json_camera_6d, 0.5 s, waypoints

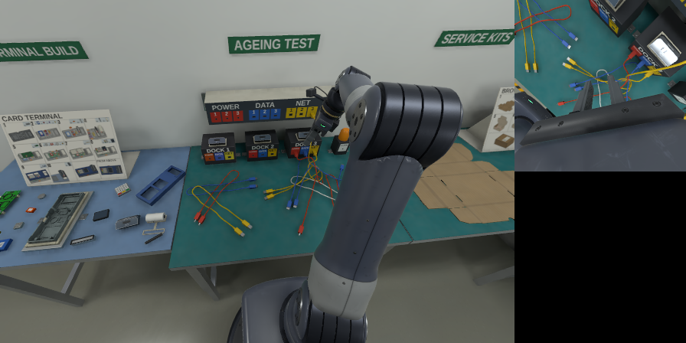R 183 -116 699, -32 54 78, 39 -67 63, 29. Base. Head -6 47. Camera 654, 0 -68 -73
{"arm": {"position": [0.183, -0.116, 0.699], "rotation": [-0.863, -0.506, -0.008, 0.389, -0.673, 0.629], "gripper": 0.029}, "base": [0.000, 0.000, 0.000], "head": [-0.104, 0.821]}

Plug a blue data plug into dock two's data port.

{"arm": {"position": [0.153, -0.055, 0.680], "rotation": [-0.915, -0.091, -0.392, -0.217, -0.708, 0.672], "gripper": 0.028}, "base": [0.000, 0.000, 0.000], "head": [-0.104, 0.820]}
